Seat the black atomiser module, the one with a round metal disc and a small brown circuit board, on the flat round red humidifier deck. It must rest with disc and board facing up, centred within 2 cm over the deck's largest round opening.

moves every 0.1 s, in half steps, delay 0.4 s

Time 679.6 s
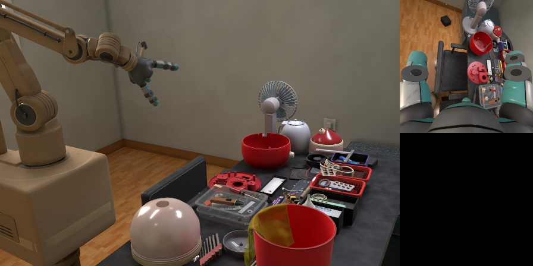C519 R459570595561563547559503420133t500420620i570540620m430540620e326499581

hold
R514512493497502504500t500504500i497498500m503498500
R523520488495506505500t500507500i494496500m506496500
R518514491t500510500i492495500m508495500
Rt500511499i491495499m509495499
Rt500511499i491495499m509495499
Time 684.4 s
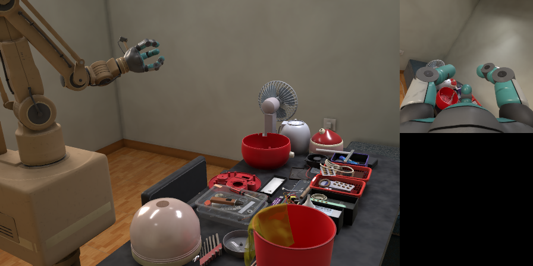C519 R467552636591485538535480408043t500468619i527516620m473516620e350494575

R608576405453504554500
R589572381459510555500
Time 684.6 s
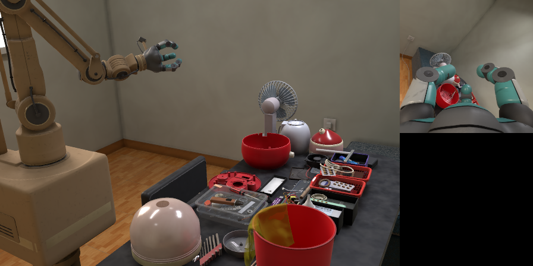C519 R479557637590500543541471414043t500468619i527516620m473516620e357494579

R567566365462514556500
R552562349466520557500
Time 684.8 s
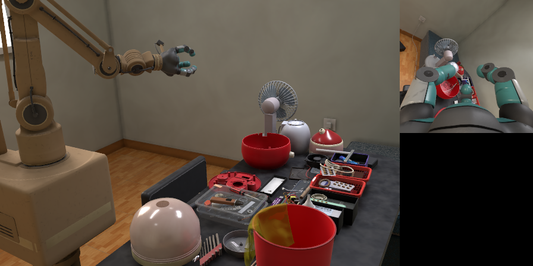C519 R495567629586529541550462422043t500468619i527516620m473516620e363495581

R544564348480532551500
R541568365493542537500
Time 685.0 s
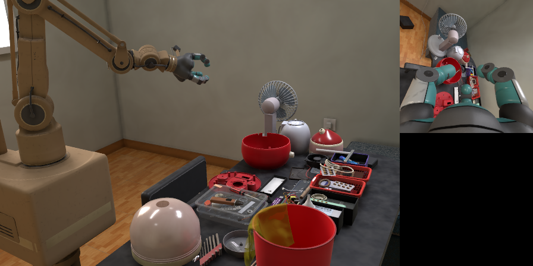C519 R504575616580551532555461426043t500468619i527516620m473516620e369495581

R536566391501544527500
R528560408502542519500
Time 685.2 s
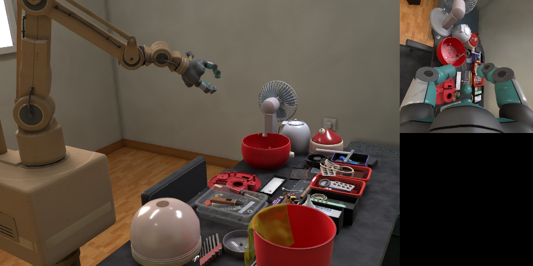C519 R508580604572565523557463426043t500468619i527516620m473516620e375497580

R523552417501538515500
R516546428502532513500
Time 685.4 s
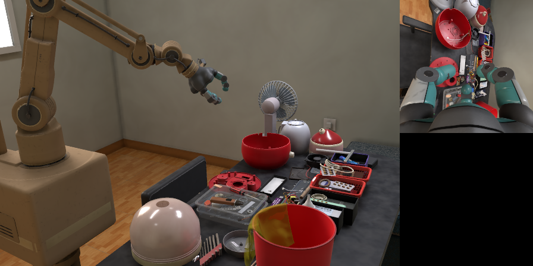C519 R513589586564576509548470417043t500468619i527516620m473516620e383499579

R510538441502528509500
R505530452501522506500
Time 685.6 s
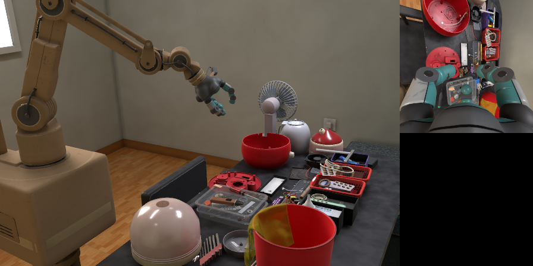C519 R516594579561579503539473412043t500468619i527516620m473516620e390501578

R503520466499516504500
R502512480499510504500
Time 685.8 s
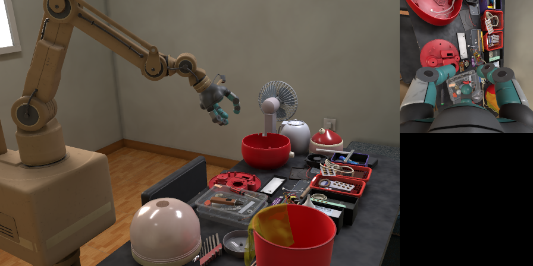C519 R518599571557582497530476408043t500468619i527516620m473516620e395504576

R502504492
R500500498
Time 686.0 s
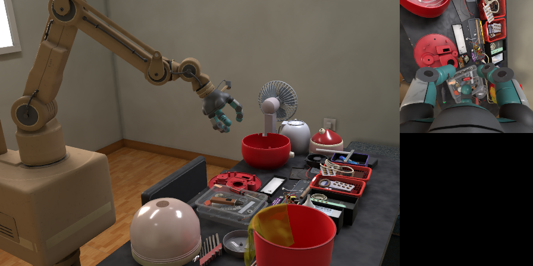C519 R519604565554583492521477405043t500468619i527516620m473516620e398505575

hold
hold
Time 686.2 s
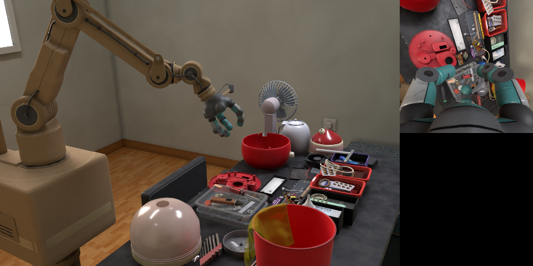C519 R519604564554584490518477404043t500468619i527516620m473516620e399506575

R511522494498502500500
R523546488498504500500
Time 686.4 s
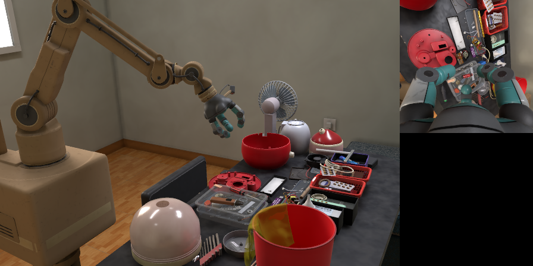C519 R519605563553584490518477404043t500468619i527516620m473516620e400506575

R532562484498504500500
R534570480496506499500
R539576479496506499500
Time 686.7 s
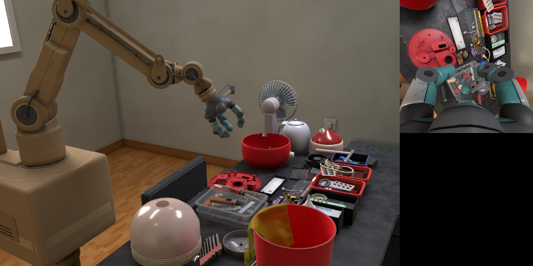C519 R519605563553584490518477404043t500468619i527516620m473516620e401507575

R538578481496506499500
R536574481
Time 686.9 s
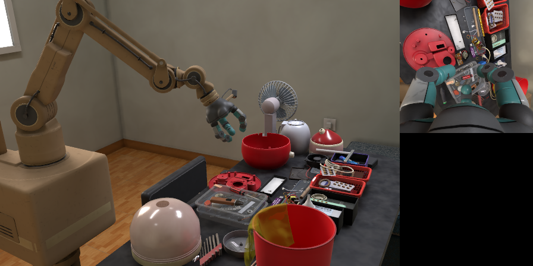C519 R523613561553584488516476404043t500468619i527516620m473516620e407511574

R534566482498504500500
R527554485
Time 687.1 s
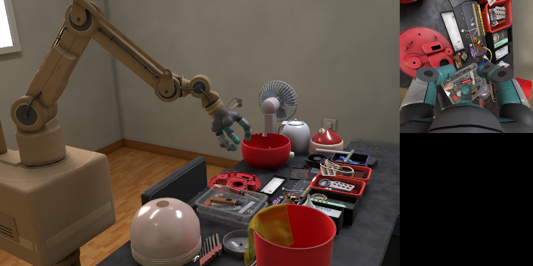C519 R526619559553583486514475404043t500468619i527516620m473516620e414517573

R518538489500502502500
R509520494
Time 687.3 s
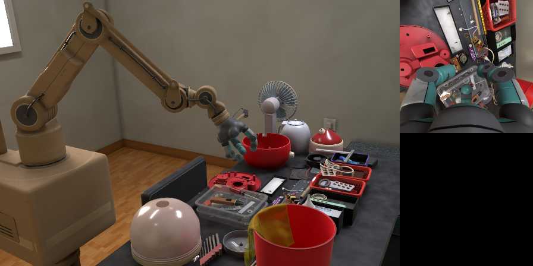C519 R531628557553583483512473404043t500468619i527516620m473516620e421523572

R505510497
hold
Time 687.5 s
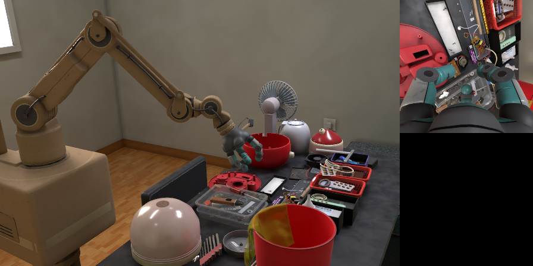C519 R534635555553583482511473404043t500468619i527516620m473516620e425529572

hold
hold
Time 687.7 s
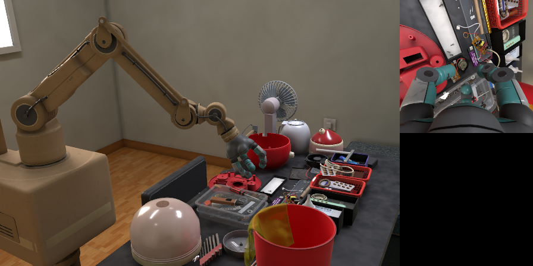C519 R536639554552583482511473404043t500468619i527516620m473516620e427531571

hold
R514520491
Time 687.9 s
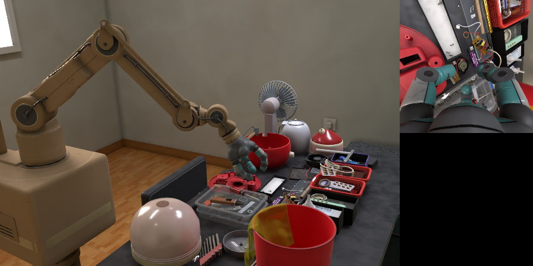C519 R536640554552583482511473404043t500468619i527516620m473516620e428532571

R528540481500502498500
R537550477
R533548478
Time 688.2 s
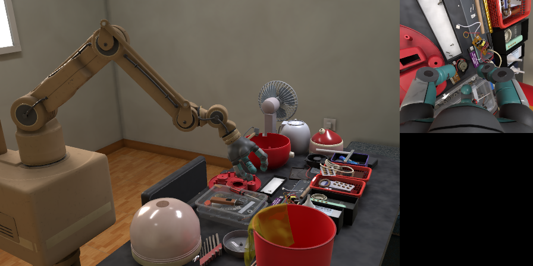C519 R536640554552583482511473404043t500468619i527516620m473516620e428532571

R523540484
R512530490
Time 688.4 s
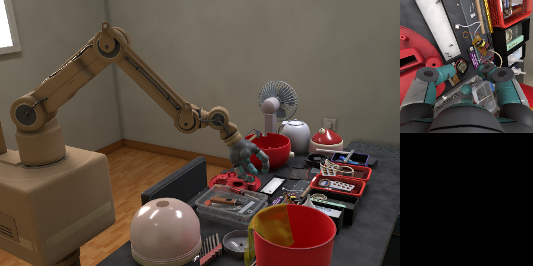C519 R540644552552583482510473404043t500468619i527516620m473516620e431536570

R505518495
R500508498
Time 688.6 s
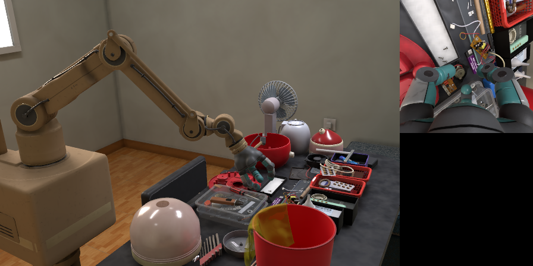C519 R543650550553583482509473404043t500468619i527516620m473516620e434542569

R500502500
hold
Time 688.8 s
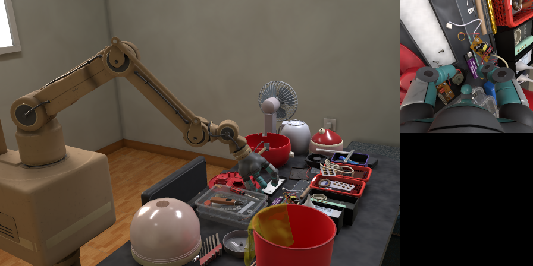C519 R545653549553583482509473404043t500468619i527516620m473516620e436546568

hold
R495500493500500502500m499501500
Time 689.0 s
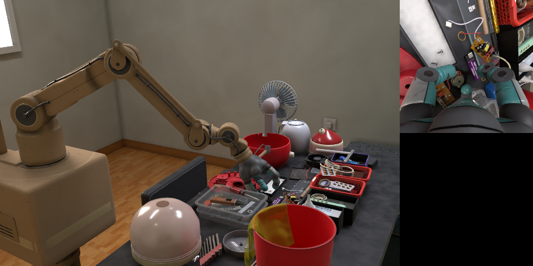C519 R545654548553583482509473404043t500468619i527516620m473516620e436547568

R493502486
R491502484
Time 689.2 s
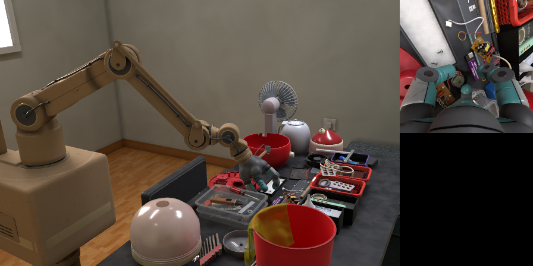C519 R545654548553583482509473404043t500468619i527516620m473516620e436547568

R491500484
R491500484
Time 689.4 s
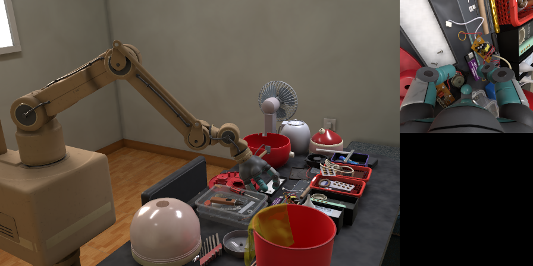C519 R545654548552583482510473404043t500468619i527516620m473516620e436547568

R491498486m497502501
R495498493
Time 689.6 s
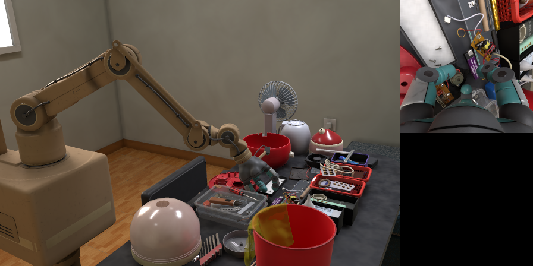C519 R544655546552583481510473404042t500468619i527516620m474515619e436546567

R500500502
R504500509
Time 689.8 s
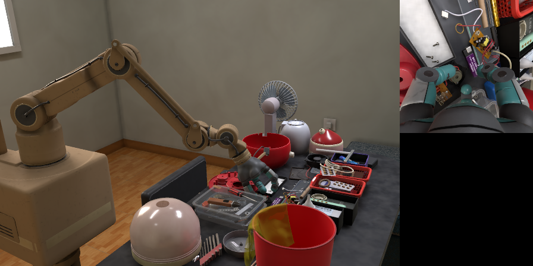C519 R543655545552583481510473404043t500468619i527516620m473515619e436546566

R507500514
R507502514m501500500
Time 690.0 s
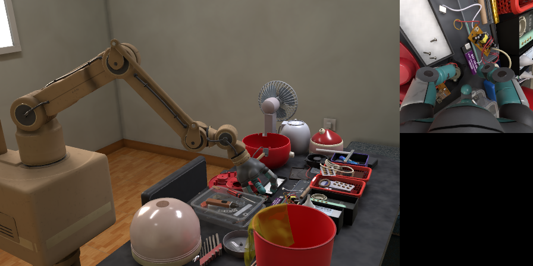C519 R543654544552583481510473404043t500468619i527516620m472516619e435545565

R506504511
R503508505
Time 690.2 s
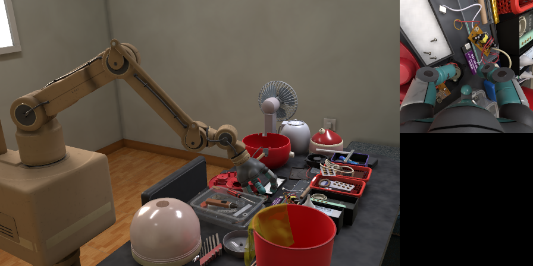C519 R543655544552583481510473404044t500468619i527516620m471517620e436546566

R500510500
R498508498
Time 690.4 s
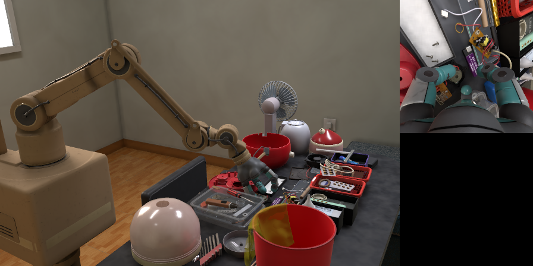C519 R544655546552583481510473404045t500468619i527516620m471517620e436546567

R498506500
hold
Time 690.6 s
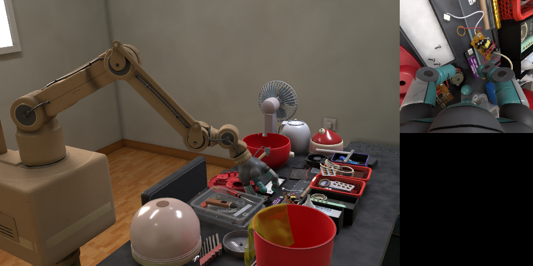C519 R544656547552583481510473404044t500468619i527516620m472516620e436547567

hold
hold
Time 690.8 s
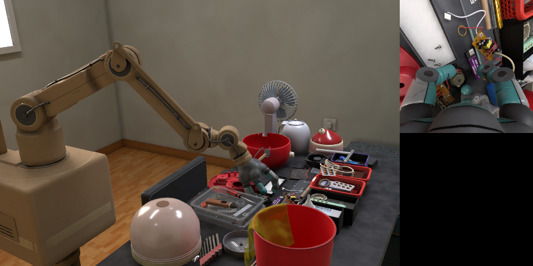C519 R544657546552583482510473404044t500468619i527516620m472516620e437548567

hold
hold
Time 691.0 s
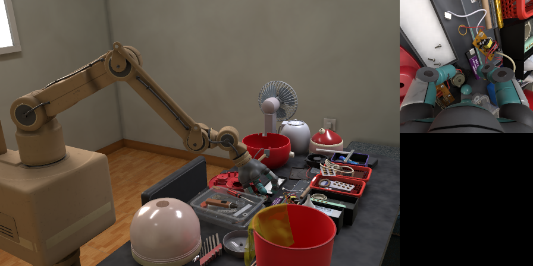C519 R544657547552583482510473404043t500468619i527516620m473516619e437548567

hold
R502504498t500502501i498499500m501499501
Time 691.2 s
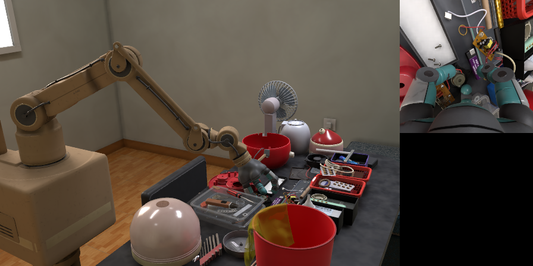C519 R544657547552583482510473404043t500468619i527516620m473516619e437548567

R502506498t500504500i495497500m504498500
Rt500504500
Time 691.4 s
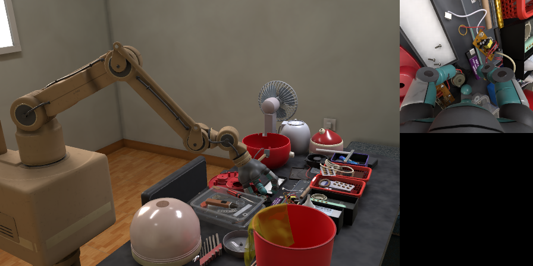C519 R544657547552583482510473404043t500468619i527516620m473516619e437548567

R500508498t500502499i497498499m502499499
Rt500506497i493496495m507496496
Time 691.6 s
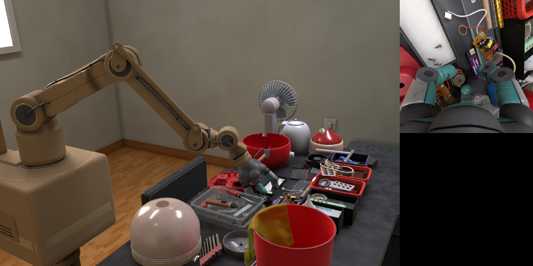C519 R544657547552583482510473404041t500469620i527516620m474515619e437548567

Rt500509495i489494492m511494493
Rt500510495i489494492m512493492
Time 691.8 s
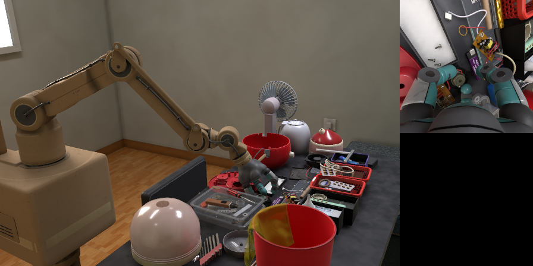C519 R544657547552583482510473404037t500470620i525514620m475514619e437548567

Ri493496495m512493493
Ri497498499
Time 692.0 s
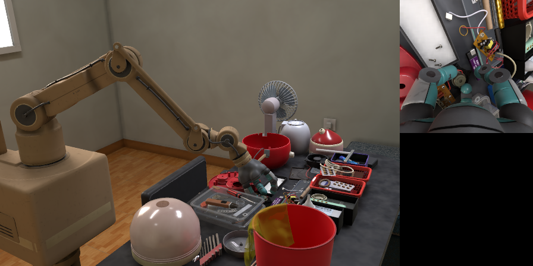C519 R544657547552583482510473404035t500471619i522513619m476514619e437548567

Ri500500501m511494494
hold
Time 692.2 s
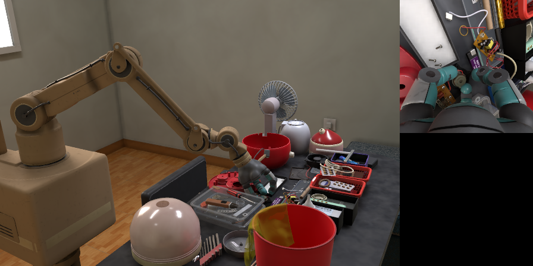C519 R544657547552583482510473404029t500471619i516509614m477514618e437548567

hold
R501496496
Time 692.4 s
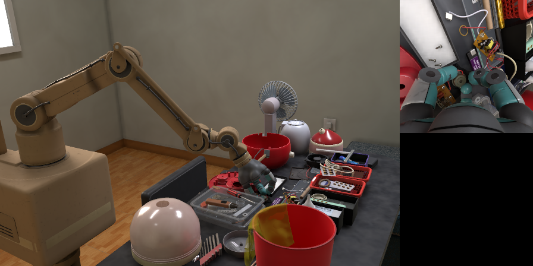C519 R544657547552583482510473404027t500471619i513508613m477513618e437548567

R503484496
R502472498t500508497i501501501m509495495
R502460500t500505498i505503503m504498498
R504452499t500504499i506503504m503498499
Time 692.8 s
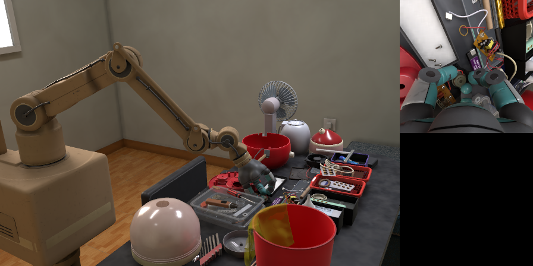C519 R544657547552584482510473404025t500472619i513508613m478513618e437548567

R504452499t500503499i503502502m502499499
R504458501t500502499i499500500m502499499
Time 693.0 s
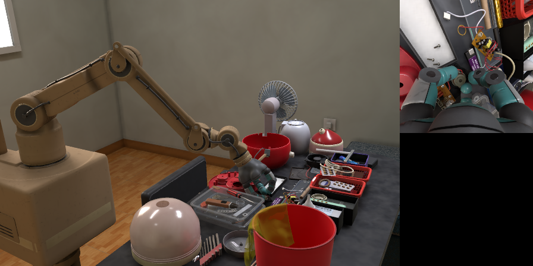C519 R545655546552584482510473404025t500472619i513508613m478512618e436546567

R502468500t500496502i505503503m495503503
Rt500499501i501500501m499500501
